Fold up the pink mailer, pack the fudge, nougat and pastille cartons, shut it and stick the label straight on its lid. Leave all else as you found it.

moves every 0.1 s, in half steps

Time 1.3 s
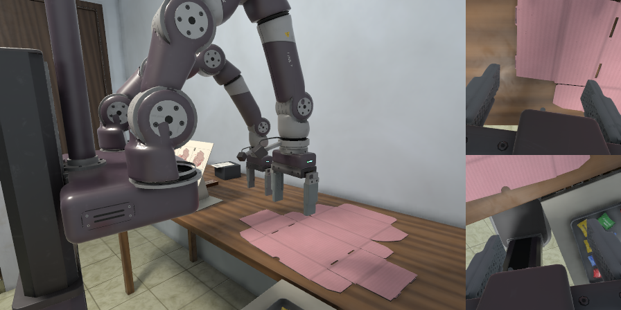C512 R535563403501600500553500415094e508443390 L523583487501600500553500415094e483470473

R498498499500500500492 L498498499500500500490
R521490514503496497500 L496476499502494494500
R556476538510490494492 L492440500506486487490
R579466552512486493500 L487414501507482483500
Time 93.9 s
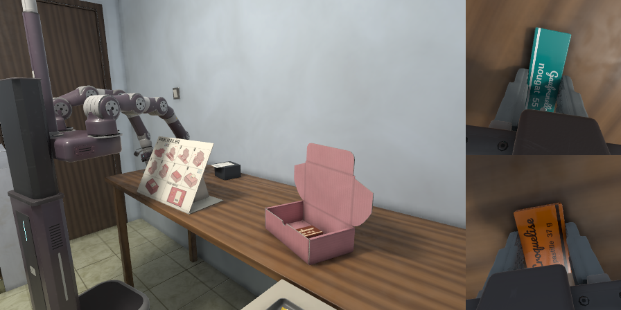C512 R439608652518597516567500426049e406506596 L377609659521597489455499410035e342494637

L498454498500498500500
L498432498502484500500
L496420498500470500500
L492414496500462500500
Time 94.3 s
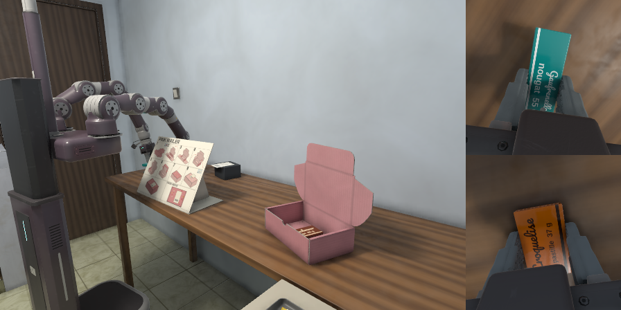C512 R439608652518597516567500426049e406506596 L376592659523597494473500404035e339477633

R498494496 L490416496500460500500
R498476498 L488418496500460500500
R498452498 L488422496498462502500
R496422492502496498500 L486424495498462502500
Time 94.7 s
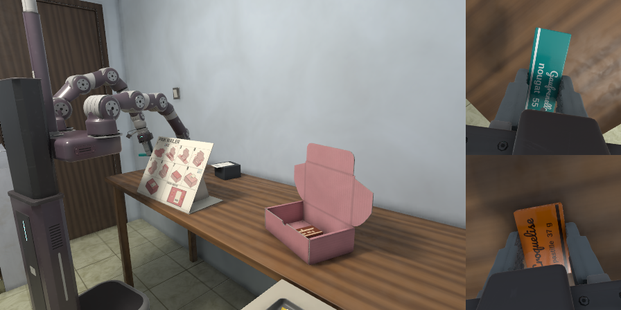C512 R438602652518597516567500426049e406501596 L374578658524597499497500400035e336466629

R491402484500492500500 L484426493500460500500
R485392479500492500500 L482428493500460500500
R481390473500492500500 L482430493500462500500
R477394467498490500500 L480430495498462502500
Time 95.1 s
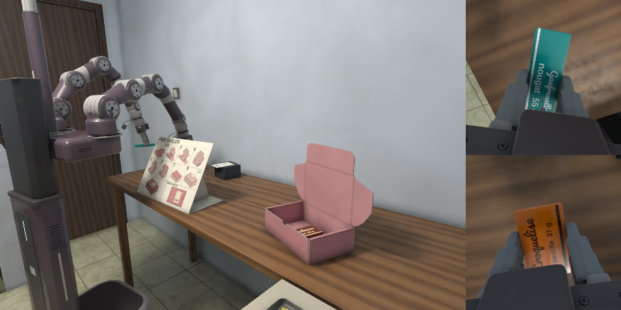C512 R435580647517597518572500430049e404479592 L371563657524597507526500403035e331453621

R475396463498490500500 L480432495498460502500
R473400459498490500500 L480432495500460500500
R470402455498490502500 L480432493500462500500
R470404453498490502500 L480432493500462502500
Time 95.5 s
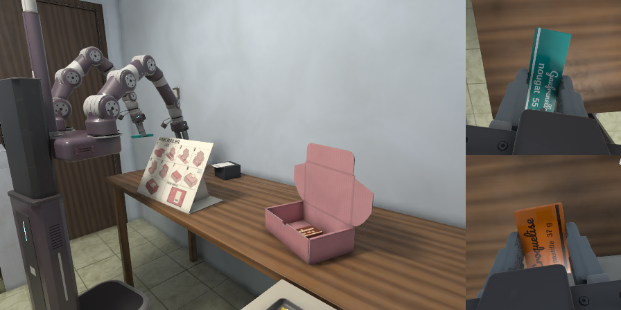C512 R429559639516597519577500436049e399459582 L366549656521597512552500415035e324443613

R470404453498490500500 L482432495500460502500
R470402453498490500500 L482432495500460500500
R470400455498490502500 L482430495500462500500
R473400459500490502500 L484430495500462502500
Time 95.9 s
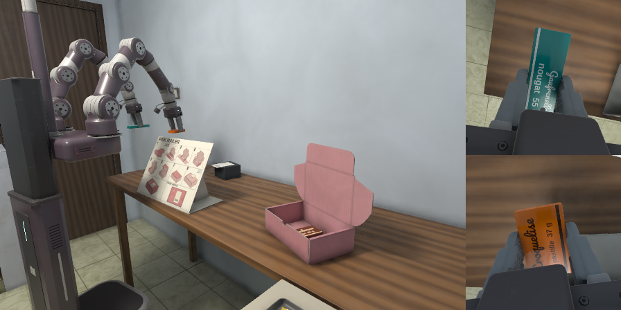C512 R423539629514597520581500442049e392443569 L363534655516597518574500433035e318436605

R477406465500492500500 L486434497500464502500
R487440478498494500500 L492458498500476500500
R496478492 L496484498
hold
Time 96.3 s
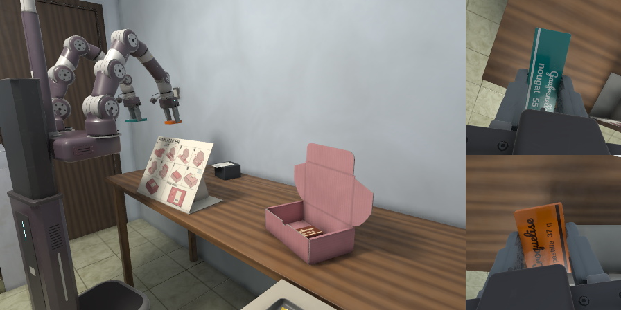C512 R421529626513597520583500445049e388437560 L361527655514597520583500444035e315433600

hold
hold
L498496496
R496496496
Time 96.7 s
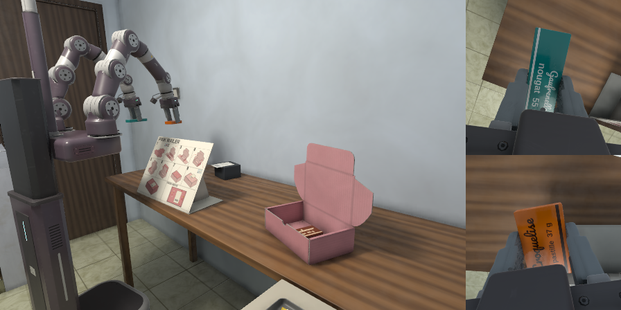C512 R421529626513597520583500444049e388437561 L361527655514597520583500444035e315433600

R496496496
hold
hold
hold
hold
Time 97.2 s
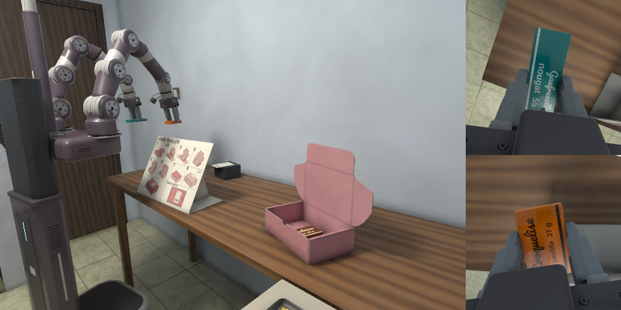C512 R421528626513597520583500444049e388437560 L361527655514597520583500444035e315433600

B500498499
B500494497
B500487494
B500480490
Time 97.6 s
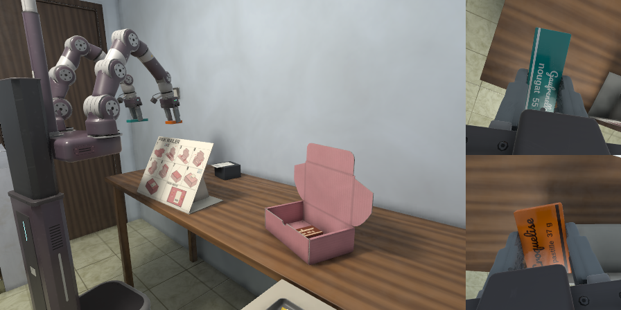C512 R423528624514597519583500444049e391437558 L364527654514597519583499444035e318433599

B500473486
B500466482
B500459479
B499454477
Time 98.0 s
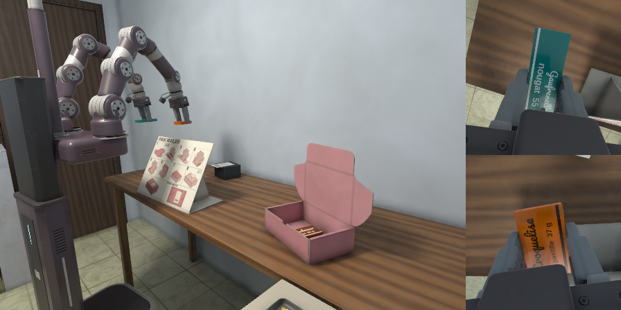C512 R439528611515597519580500440049e403436547 L381527643515597519580500439035e332433591

B499449474
B499444471
B499439469
B499436467
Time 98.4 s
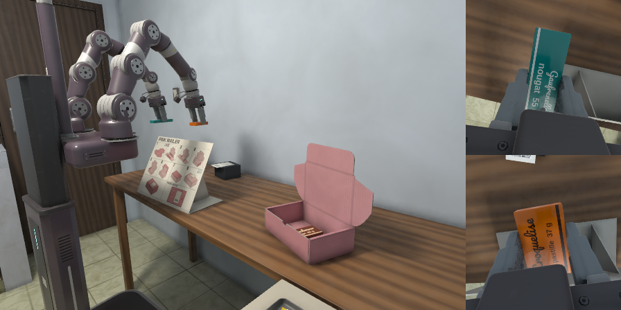C512 R463528587516597518574500433049e422436527 L409527625516597518574500433035e355433577

B498432465
B498430464
B498428463
B498427462
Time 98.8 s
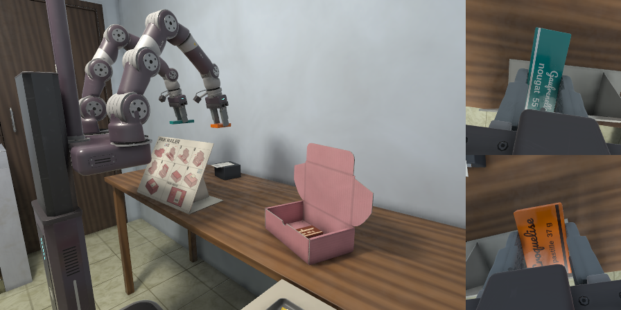C512 R492528554518597516567500426049e444436499 L442527597518597516567500426035e383433555

B498425462
B498425462
B498426462
B498428463
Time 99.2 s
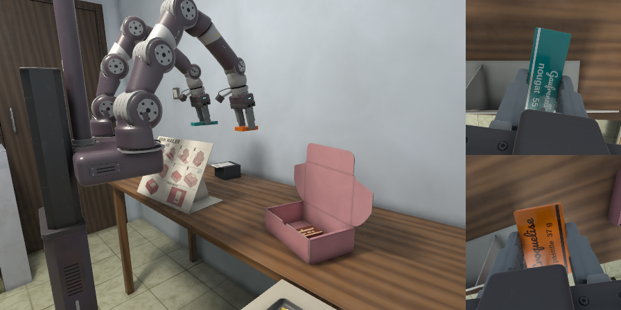C512 R518529516519597514558500419049e465436466 L473527564520597514558500418035e410433530

B499431464
B499433466
B499437468
B498440469
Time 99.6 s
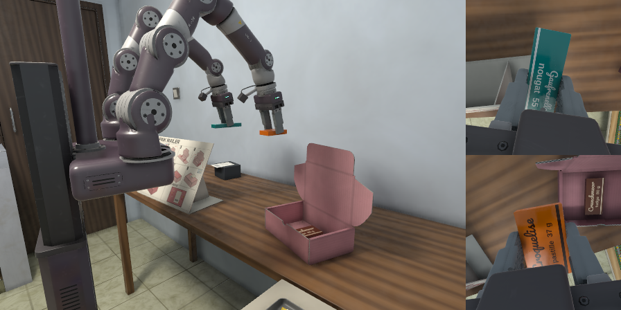C512 R538528479521597512549500413049e480436435 L499527532521597512549500413035e432433504

B499445471
B499450474
B499456478
B499462481
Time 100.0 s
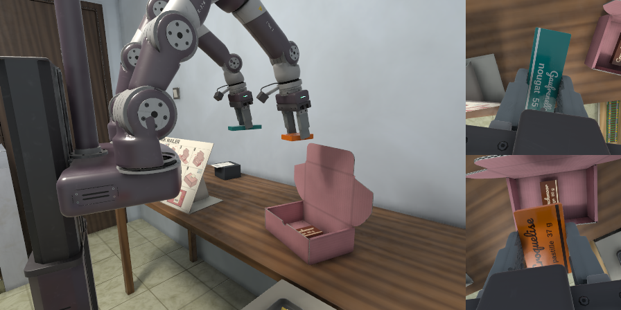C512 R551529449521597510542500409049e489436410 L515527505522597510542500409035e447433483

B500468484
B500474487
B500481490
B500488494
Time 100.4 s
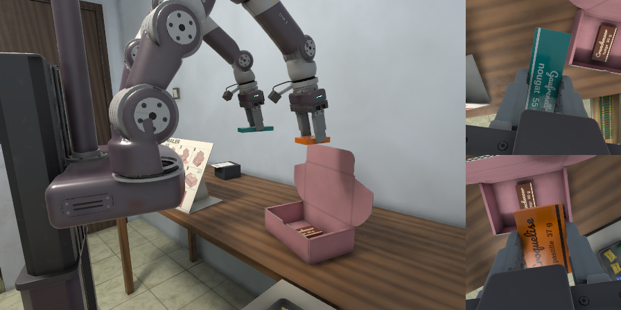C512 R556529434522597509539500408049e493437397 L523527491522597509539500408035e454433471

hold
hold
hold
hold
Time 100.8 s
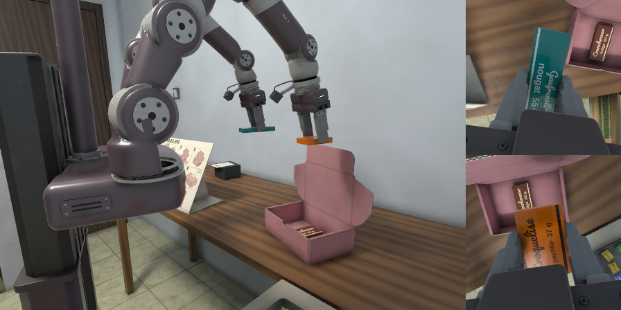C512 R556528433522597509538500408049e493437396 L523527490522597509538500408035e455433470

hold
hold
R498500497 L498500497
R497508500e501510502 L497508500e500510500
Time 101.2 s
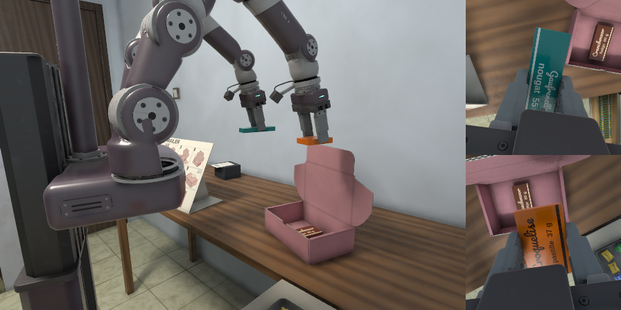C512 R557529432522597509538500408049e493437396 L524527490522597509538500408035e455433470

R498518501e501522502 L497518500e500522500
R497530500e500534500 L498528501e500534500
R499538498e500542500 L499538498e503540500
R499548498e504546502 L499548498e506546501
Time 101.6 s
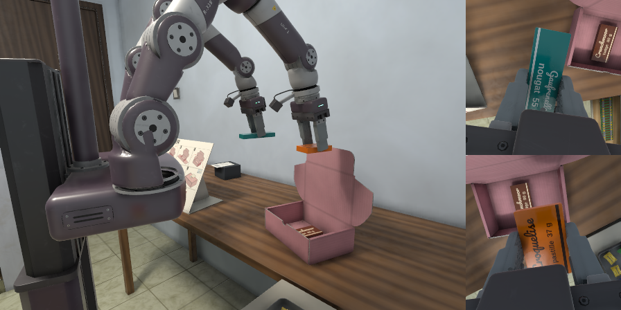C512 R556535433522597509538500408049e494443396 L524534490522597509538500408035e455439470

R497550500e504546502 L497550500e506546501
R497548500e504544502 L497548500e503544500
R497542500e501542502 L497542500e503544500
R497536500e500542500 L497536500e500542500
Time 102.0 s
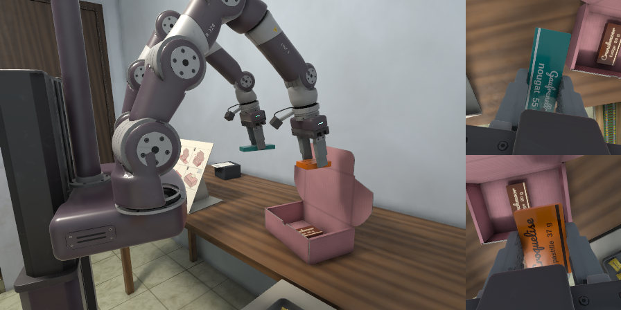C512 R556546433522597509538500408049e494452397 L524544490522597509538500408035e456449470

R499536498e499542498 L499536498e500542500
R499540498e500544500 L499540498e503544500
R499544498e503544500 L499544498e503544500
R497540500e500542500 L497540500e500542500
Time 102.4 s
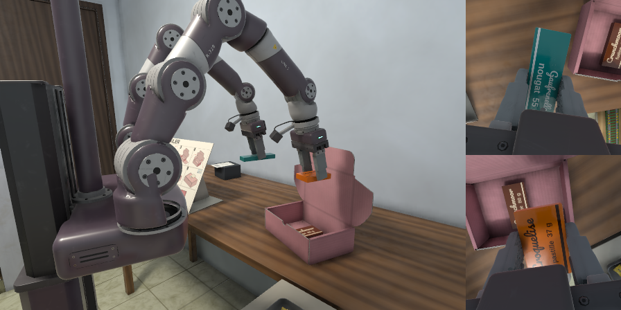C512 R557555433522597509538500408049e494462397 L524553490522597509538500408035e456458470

R497540500e500542500 L497538500e500542500
R497540500e500542500 L497540500e500542500
R499540498e501542502 L499540498e503544500
R499538498e500542500 L499538498e500542500
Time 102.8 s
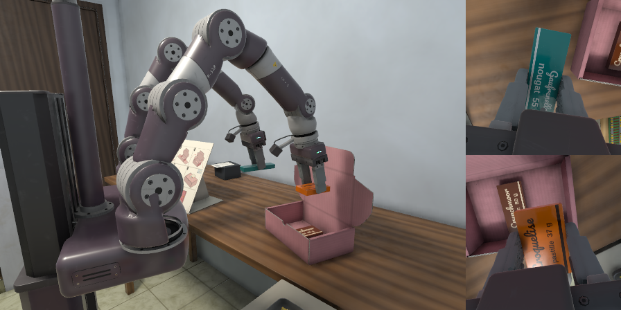C512 R556564433522597509538500408049e494470397 L524562490522597509538500408035e456467470

R499538498e499542498 L499538498e500542500
R497536500e500542500 L497538500e500542500
R497540500e500542500 L497540500e500542500
R497542500e501544502 L497540500e500542500
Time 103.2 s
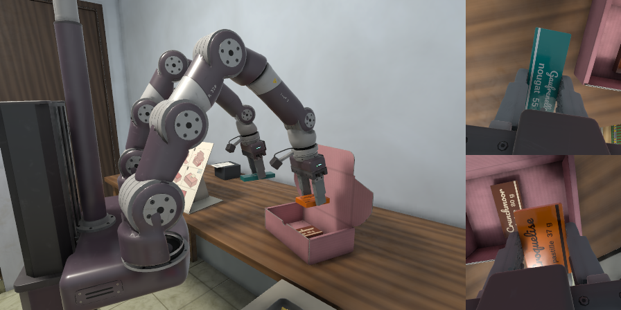C512 R556573433522597509538500408049e494479396 L523571490522597509538500408035e455476470

R499538498e500542500 L499538498e500542500
R499530498e499540498 L499532498e497540500
R499522498e496534498 L499522498e496534498
R497510500 L497510500e497518500
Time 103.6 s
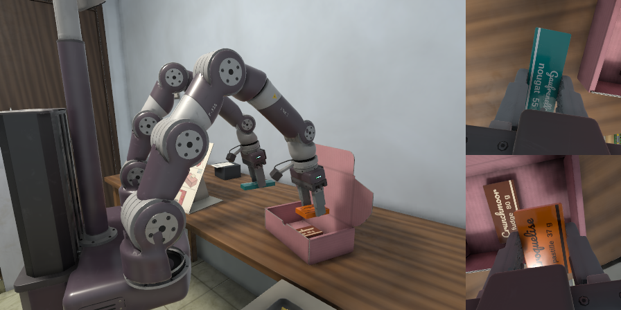C512 R557580432522597509538500408049e494488396 L524578490522597509538500408035e455484470

R497502500 L497502500
hold
hold
hold
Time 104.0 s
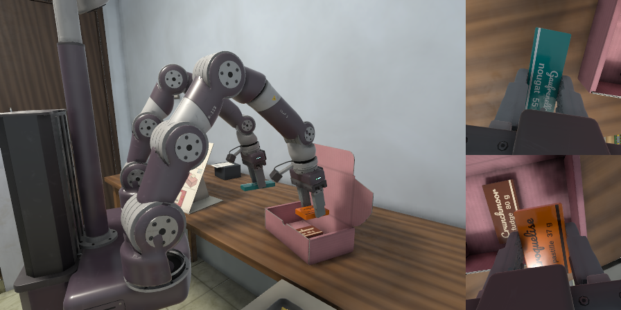C512 R556580433522597509538500408049e493488396 L524579490522597509538500408035e455484470

R503502500
R519520509
R536544519500498500500
R530568515
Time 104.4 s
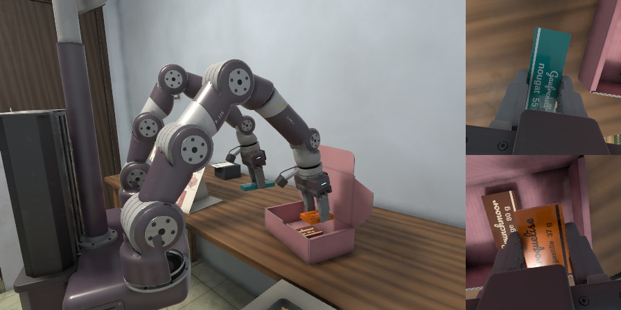C512 R561586435522597509539500408049e498492399 L524579490522597509538500408035e455484470

R516586506
R503590500
R497584500
R497560500
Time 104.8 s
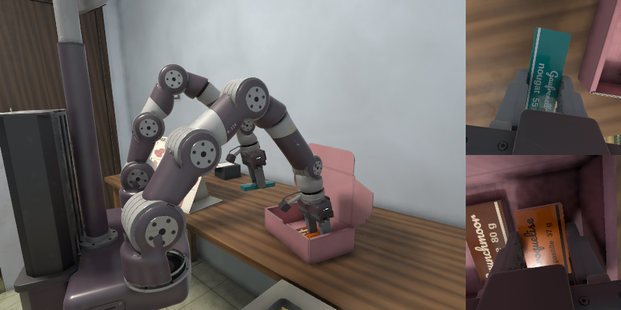C512 R563605436521597509539500408049e507500404 L524579490522597509538500408035e455484470

R497534500
R497512500
R496504498502500499508
hold
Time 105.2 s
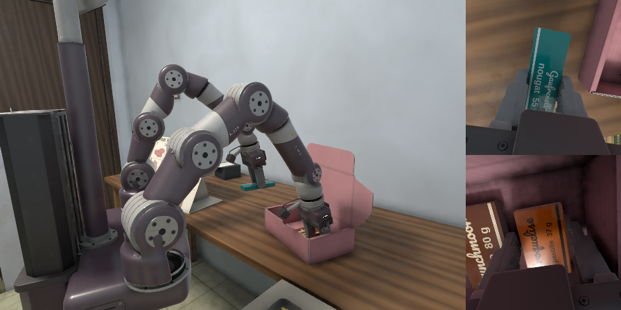C512 R563608436522597510539500408057e508503405 L524579490522597509538500408035e455484470

R499492498
R500464500
R499430498500500500505
R493406497
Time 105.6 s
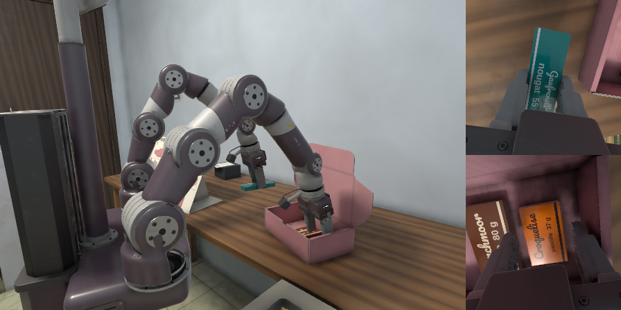C512 R563598435522597510539500408062e505499403 L524579490522597509538500408035e455484470

R491398491 L501498494
R497414472500500497500 L523504471
R505438449503500493500 L546510445
R511464430503500490500 L559508431
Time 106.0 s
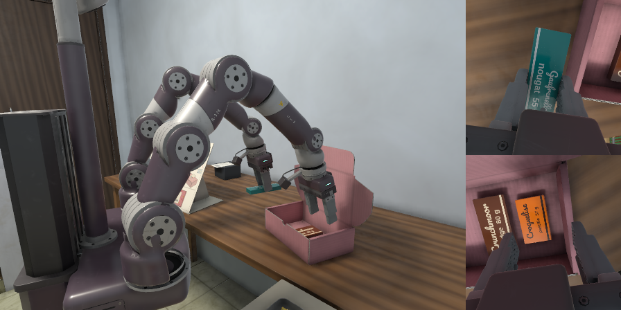C512 R563582428526596511539500408062e497490396 L530580482522597509538500408035e459486468

R512480420504500492500 L559502428
R509488417503500493500 L560500430
R509490417503500493500 L564506434500498497500
R512488420501500492500 L563522447
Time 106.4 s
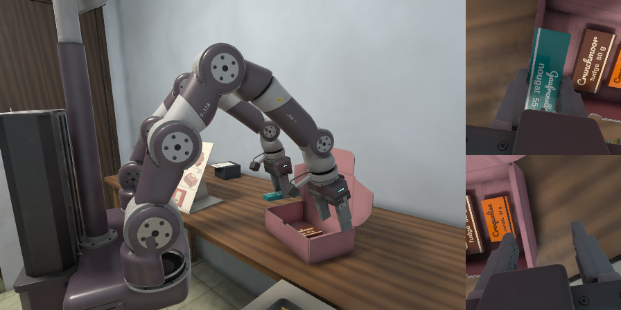C512 R565580411531594514540501408062e494486386 L543582468522597510539500408035e468491463

R511488426503502490500 L558536464
R506490454 L536528482
R500494483
hold
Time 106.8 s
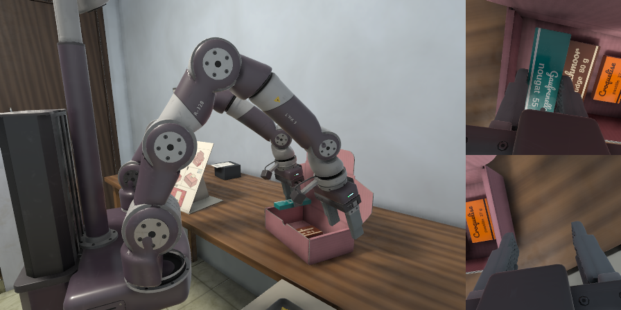C512 R567578402534593515539501408062e492485382 L550586465522597510539500408035e476497461

L497498502
hold
hold
R500500503
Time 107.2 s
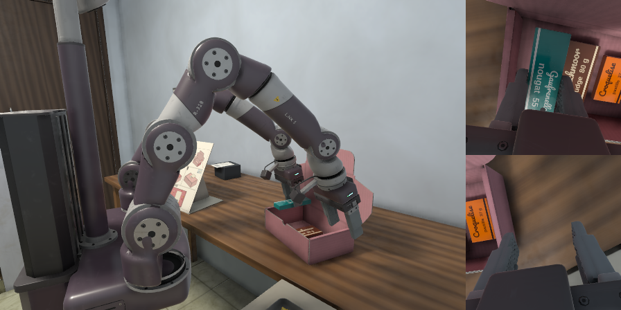C512 R567578403534593515539500408062e492485382 L550587465523597510539500408035e476497461

R501500504 L498498501
hold
hold
hold
L501536502
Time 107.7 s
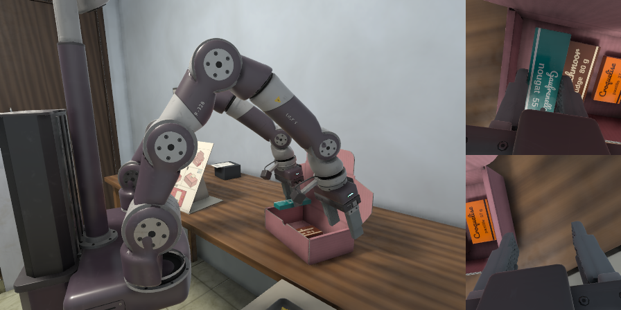C512 R567579403534593515539500408062e492485382 L550587465523597510539500408035e476497461

L502576503
L502594503
L498586501
L496558501
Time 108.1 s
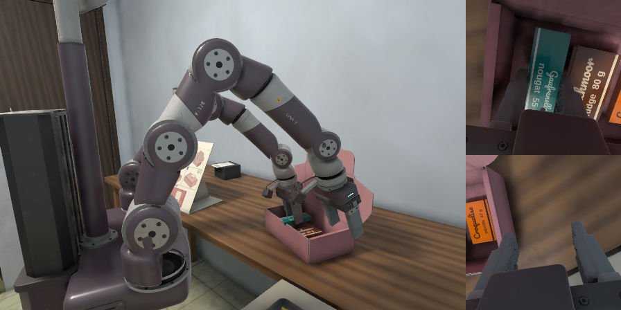C512 R567579403534593515539500408062e492485382 L551604465522597510539500408035e483505461

L496532501
L497512500
L497504500500500500508
hold
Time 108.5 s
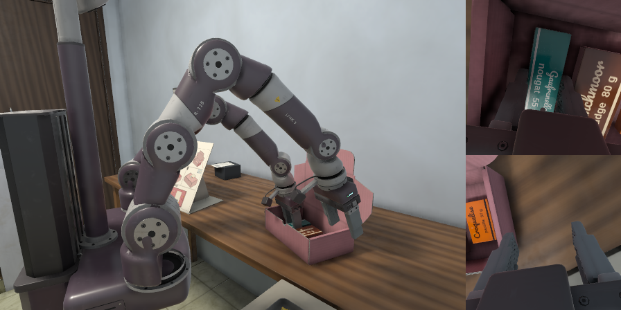C512 R567579403534593515539500408062e492485382 L551608465522597509539500408040e485507461

L498500501
hold
R500496503499498498512 L498492501
R508482519500488497500 L498462501
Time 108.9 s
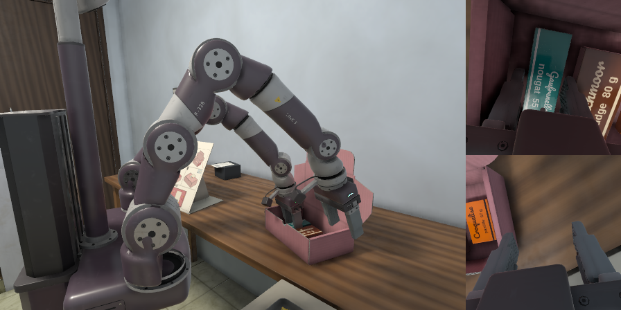C512 R567579403534593515539500408075e492485382 L551608465522597510539500408043e485507461

R518466536502476499511 L497430500500500500505
R524458544502470499500 L493406497
R524458544502470496500 L490396500500502500520
R524458544502470496500 L491400519501512494500
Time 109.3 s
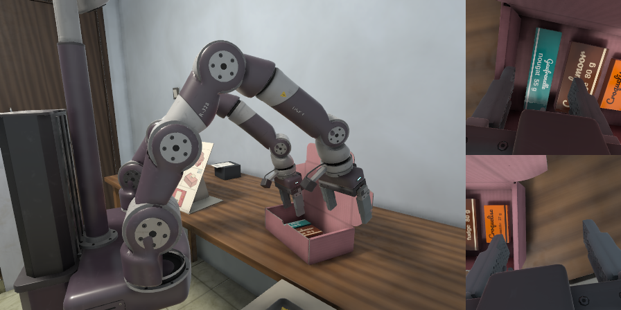C512 R572571411532592522556500417086e494486384 L550591465523597509539500408067e477498461

R522460541502472496500 L492412540502524489518
R514474529503482498500 L492424560504530485500
R504490512502494499500 L490434571504530485500
L490438569504528485500
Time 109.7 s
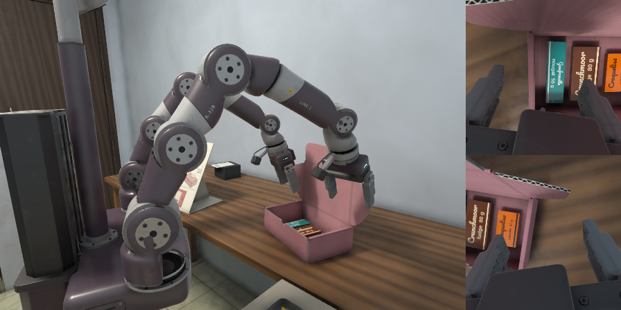C512 R576566417530591527567500426086e496487385 L548574476534594506520499402085e466490466

L492442560505528487500
L492462537504518492500
hold
L498498501500500500500
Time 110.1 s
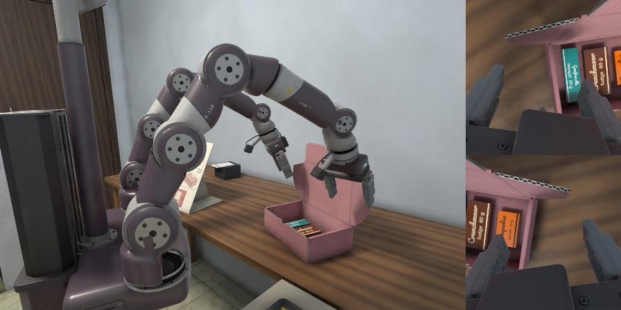C512 R576566417530591527567500426086e496487385 L547566485541591503507500400085e461487470

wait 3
R497498500
hold
R496498498
hold
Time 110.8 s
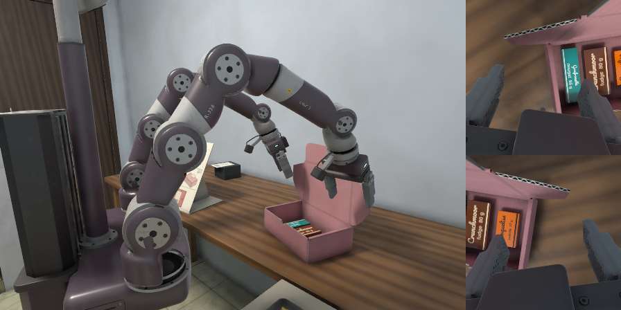C512 R575566417530591527567500426086e496487385 L547566485541591503507500400085e461487470

hold
hold
R526502519 L527502510
R550508538 L556508519
